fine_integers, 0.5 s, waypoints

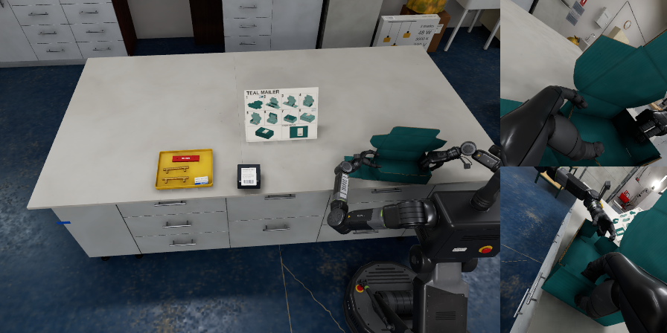R 465 -104 52, 3 20 -98, 12 97 20, 9, tips 14 34 124, 22 58 123, 6 58 122, -10 44 60, -21 40 55. L 513 151 76, -13 -96 -24, -99 14 -2, 67, tips 22 -8 125, 25 -87 126, 14 -92 125, -10 -41 65, -21 -40 58. Base. Camera -690 865 1466, 65 -2 -76, -3 -100 0
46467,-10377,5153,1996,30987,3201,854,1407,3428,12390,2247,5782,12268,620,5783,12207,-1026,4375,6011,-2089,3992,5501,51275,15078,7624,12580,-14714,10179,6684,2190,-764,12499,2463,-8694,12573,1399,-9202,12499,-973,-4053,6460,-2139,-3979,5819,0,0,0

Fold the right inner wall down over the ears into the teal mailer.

46399,-10513,4536,2074,31108,3342,0,1647,5657,11523,2165,5376,12136,559,5364,12087,-1028,4411,5787,-2125,4080,5147,51006,14964,6034,12731,-14519,9806,6787,1552,-626,12447,2405,-8868,12559,633,-8870,12566,-977,-4062,6406,-2115,-3981,5823,-6,-5,0
